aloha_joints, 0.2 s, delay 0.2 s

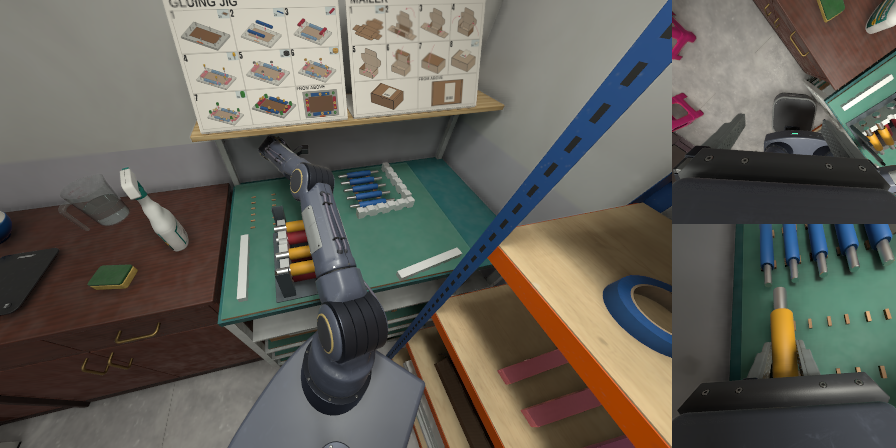R joints 35 61 14 31 -66 88 116, 504 -657 42, -35 -48 -80, -70 70 -12, 33. L joints -27 25 0 49 -19 114 20, 458 145 392, 0 0 -100, 0 -100 0, 110. Torso joints 478. Base. Head -58 49. Camera 15 -68 639, 35 -56 -76, -85 -53 0
[-0.475, 0.439, -0.006, 0.854, -0.339, 1.990, 0.352, 1.00, 0.603, 1.056, 0.243, 0.544, -1.153, 1.533, 2.022, 0.30, 0.478, 0.000, 0.000, 0.000, -1.011, 0.854]

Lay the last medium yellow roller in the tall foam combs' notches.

[-0.474, 0.438, -0.006, 0.854, -0.339, 1.990, 0.352, 1.00, 0.564, 0.852, 0.238, 0.960, -1.241, 1.530, 2.276, 0.20, 0.478, 0.000, 0.000, 0.000, -1.008, 0.852]
